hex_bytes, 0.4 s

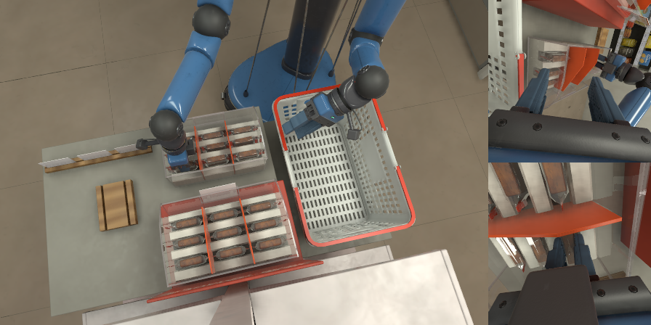R -179 971 262, 3 99 -16, 19 -16 -97, 16. L 132 842 321, -73 61 -30, -62 -78 -10, 56. Base. Camera 1210, 0 96 27, 100 0 0

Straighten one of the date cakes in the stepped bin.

80583177C8E8802807D53800800800800800800670800800800
